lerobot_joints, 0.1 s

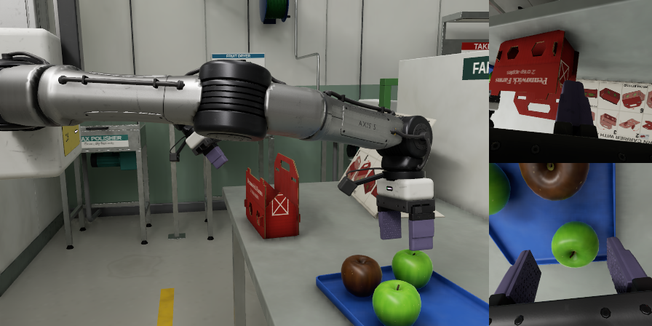R joints 89 34 -105 53 91 -80 20, 677 -375 946, -1 -14 -99, 1 99 -14, 78. L joints 75 58 -87 136 47 -62 53, 448 163 1000, 54 -35 -77, 54 84 0, 0. Torso joints 342. Base. Camera 247 -994 1209, 22 96 -18, 97 -23 -2
{"right_j1.pos": 89.0, "right_j2.pos": 34.2, "right_j3.pos": -105.2, "right_j4.pos": 53.2, "right_j5.pos": 91.3, "right_j6.pos": -79.9, "right_j7.pos": 20.1, "right_grip.pos": 83, "left_j1.pos": 75.1, "left_j2.pos": 58.2, "left_j3.pos": -86.8, "left_j4.pos": 136.2, "left_j5.pos": 46.9, "left_j6.pos": -62.2, "left_j7.pos": 53.2, "left_grip.pos": 0, "t1.pos": 342.1, "forward.pos": 0.0, "left.pos": 0.0, "turn_left.pos": 0.0}

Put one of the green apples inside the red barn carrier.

{"right_j1.pos": 86.5, "right_j2.pos": 32.7, "right_j3.pos": -104.7, "right_j4.pos": 49.9, "right_j5.pos": 90.8, "right_j6.pos": -78.2, "right_j7.pos": 18.6, "right_grip.pos": 83, "left_j1.pos": 75.1, "left_j2.pos": 58.1, "left_j3.pos": -86.8, "left_j4.pos": 136.3, "left_j5.pos": 46.8, "left_j6.pos": -62.2, "left_j7.pos": 53.3, "left_grip.pos": 0, "t1.pos": 342.1, "forward.pos": 0.0, "left.pos": 0.0, "turn_left.pos": 0.0}
